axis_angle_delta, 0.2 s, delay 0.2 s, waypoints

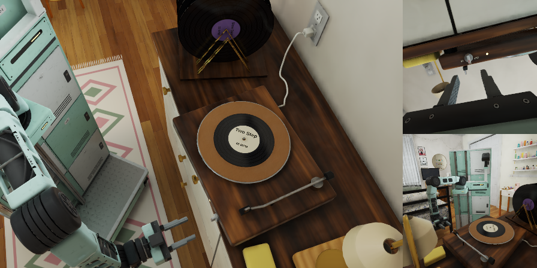R 777 -135 58, 66 75 0, -75 66 0, 45. Camera 900 -367 1090, -18 46 -87, 91 41 2

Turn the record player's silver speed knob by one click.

done
